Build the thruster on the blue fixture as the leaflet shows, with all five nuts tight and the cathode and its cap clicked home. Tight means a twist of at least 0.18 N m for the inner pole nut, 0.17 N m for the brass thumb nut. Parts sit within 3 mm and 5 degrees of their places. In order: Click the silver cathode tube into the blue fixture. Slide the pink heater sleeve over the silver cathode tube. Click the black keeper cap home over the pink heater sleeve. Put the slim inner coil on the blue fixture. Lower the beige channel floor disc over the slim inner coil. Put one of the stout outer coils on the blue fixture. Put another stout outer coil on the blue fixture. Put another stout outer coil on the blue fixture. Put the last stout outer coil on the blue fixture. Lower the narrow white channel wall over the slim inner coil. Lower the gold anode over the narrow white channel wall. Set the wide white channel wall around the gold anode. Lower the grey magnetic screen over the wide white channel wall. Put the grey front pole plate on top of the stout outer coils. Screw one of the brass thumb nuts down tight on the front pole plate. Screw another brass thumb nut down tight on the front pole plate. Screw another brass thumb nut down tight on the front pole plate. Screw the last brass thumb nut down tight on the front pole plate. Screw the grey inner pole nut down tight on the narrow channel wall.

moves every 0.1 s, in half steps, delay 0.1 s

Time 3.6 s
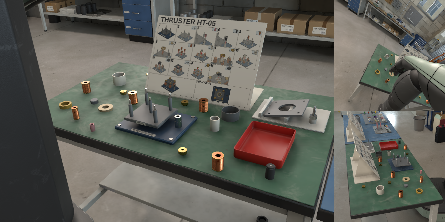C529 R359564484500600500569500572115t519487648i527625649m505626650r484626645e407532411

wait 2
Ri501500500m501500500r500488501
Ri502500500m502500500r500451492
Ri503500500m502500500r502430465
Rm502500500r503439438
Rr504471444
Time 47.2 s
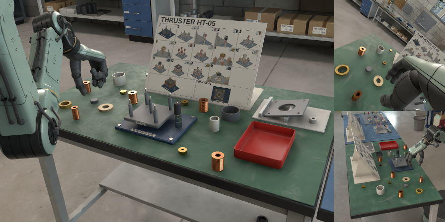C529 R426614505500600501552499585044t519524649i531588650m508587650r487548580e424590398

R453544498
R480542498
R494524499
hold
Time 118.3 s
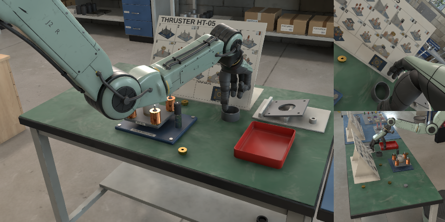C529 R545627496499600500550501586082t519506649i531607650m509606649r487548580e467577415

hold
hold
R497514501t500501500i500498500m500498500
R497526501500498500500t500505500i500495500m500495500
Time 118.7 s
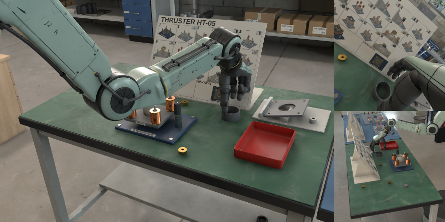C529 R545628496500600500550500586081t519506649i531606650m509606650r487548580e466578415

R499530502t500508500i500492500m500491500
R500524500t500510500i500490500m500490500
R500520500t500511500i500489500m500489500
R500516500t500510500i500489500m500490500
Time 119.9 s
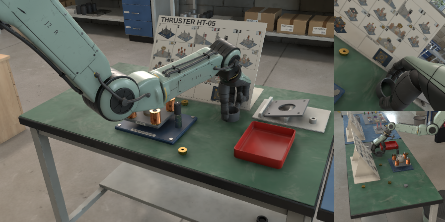C529 R545635496500600500550500587054t520518649i531591649m508592649r487548575e466578415

R494480499r500500497
R487458499r500501497
R464438498
R439428497t501511499r500501497
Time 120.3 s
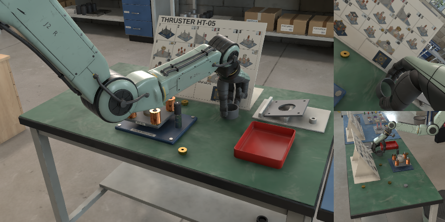C529 R543629496500600500550500587054t519518649i531590650m508591650r487549572e463579414

R422424495
R413426494r500501497
R407432493
R403440493499500502500
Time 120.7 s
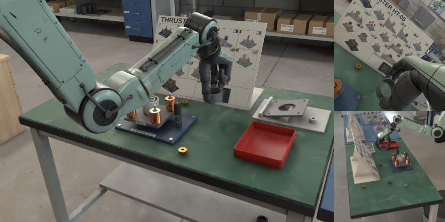C529 R525613495501600501550499587054t519518649i531590650m508591650r487550568e453584410

R397452494r500501499
R393464494
R388478494
R389492492
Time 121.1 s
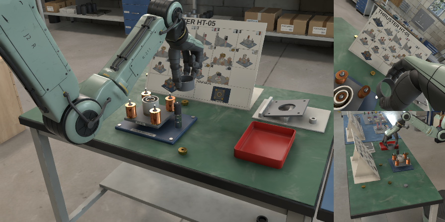C529 R502603494501600501550499587054t519518649i531590650m508591650r487551567e442588405

R401506492
R418516494
R448528498
R478532499
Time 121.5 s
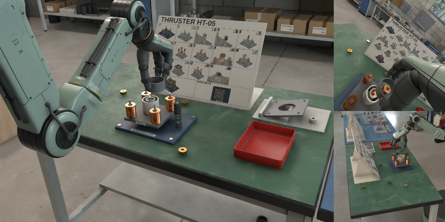C529 R482605492501600500550499587054t520518649i531590650m508591650r487551567e434590398

R494522499
hold
hold
hold
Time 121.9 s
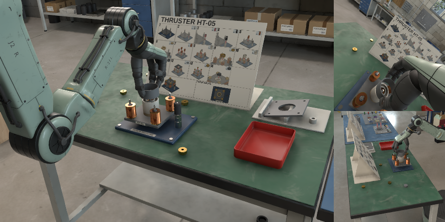C529 R481609492500600500550500587054t520518649i531590650m508591650r487551567e433590396

R499502502503500502500
R501506503505500503500
R500512500
R500518500
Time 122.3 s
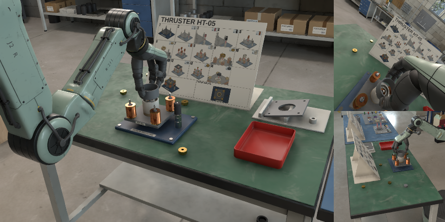C529 R481610493499600502550499587054t520518649i531590650m508591650r487551567e432590395

R500526500
R500532500
R500536500
R500536500
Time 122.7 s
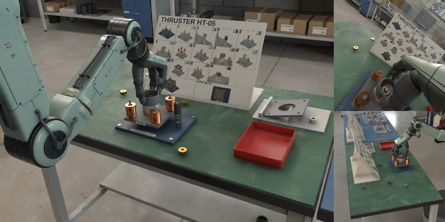C529 R481617493499600502550499587054t520518649i531590650m508591650r487551567e431591393

R500534500
R499532497
R499526497
R500516500
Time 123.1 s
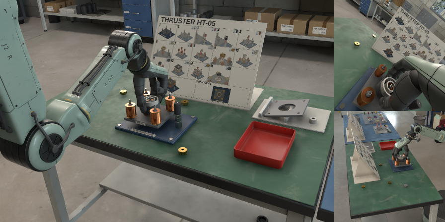C529 R481624492499600502550499587054t520518649i531590650m508591650r487551567e430591391

R500506500
R500502500
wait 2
Rt500505500i499498500m500497500
R500502500500502500500t500501500i500499500m500499500
R500502500500504500500t500499500i500501500m500501500
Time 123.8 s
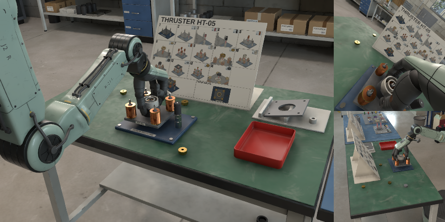C529 R481625493499600502550499587054t519518649i531591650m508592650r487551567e430591391

R500502500500504500500
R500502500500504500500t500499500i500501500m500501500
Rt500499500i500502500m500502500
R500500500500502500500t500495500i500505500m500505500r500500501
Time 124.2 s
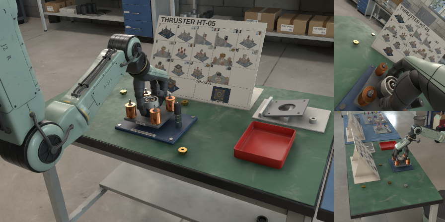C529 R481625493499600502553499585057t519516649i531592650m508593650r487551567e429591391

R500494500500504500500t500494500i500508500m500506500r500498506
R500470500t500496500m500505500
R503446499t501500500r500499506
R516430496500496500500t500501500r500499507
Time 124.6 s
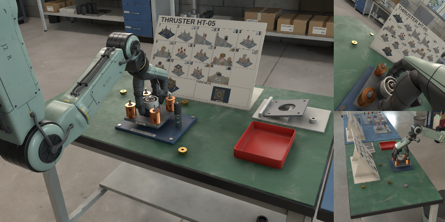C529 R481621493499600502554499584069t519511649i531600650m508599650r487549573e430591392

R535426488498490499500r500499506
R565454475498482499500
R592486468498476499500r500500502
R605506461497470498500
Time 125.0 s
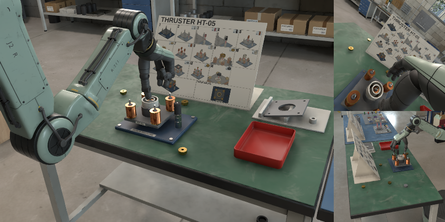C529 R491609489500600502545499589069t519512649i531600650m508599650r487548579e437590397

R608512461497464498500
R608514461497460498500
R606514460495458497500
R605514461494458499500
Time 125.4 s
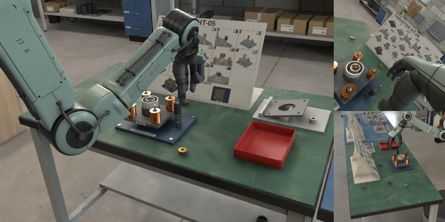C529 R518612478501600499514501599069t519512649i531600650m508599650r487549580e453586403

R607512462494458499500
R603512462497460498500
R597512464497462498500
R588510467497468498500
